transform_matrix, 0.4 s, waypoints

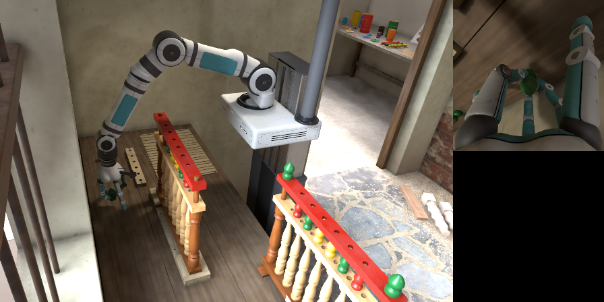R 631 -51 56, 0 -1 -100, 100 1 0, 20, tips 0 -16 146, 98 -32 141, 11 16 147, -11 15 146, -100 -32 140. Base. Camera 712 1169 1004, -36 -77 -52, -92 38 7
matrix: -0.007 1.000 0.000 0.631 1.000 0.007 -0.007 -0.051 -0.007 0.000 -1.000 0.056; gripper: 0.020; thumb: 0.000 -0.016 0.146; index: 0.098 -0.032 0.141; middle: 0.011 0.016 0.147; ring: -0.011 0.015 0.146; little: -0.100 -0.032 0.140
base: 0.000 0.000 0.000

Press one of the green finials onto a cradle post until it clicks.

matrix: -0.009 1.000 -0.004 0.611 1.000 0.009 0.000 0.008 0.000 -0.004 -1.000 0.132; gripper: 0.006; thumb: 0.000 0.013 0.124; index: 0.099 -0.033 0.140; middle: -0.006 -0.009 0.126; ring: 0.007 -0.008 0.126; little: -0.100 -0.033 0.140
base: 0.000 0.001 0.000
